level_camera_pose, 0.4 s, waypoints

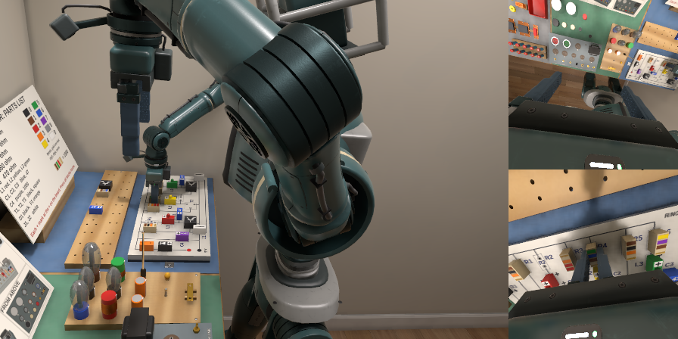R -231 682 1059, -1 100 0, -13 0 99, 15. L -139 221 519, 0 100 0, -13 0 99, 110. Base. Camera 724, 6 45 89, 99 -13 0
R442671515499600500487500599015 L465555380500600500487500599110 B500500500

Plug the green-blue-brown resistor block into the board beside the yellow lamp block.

R442670515500600499487500599030
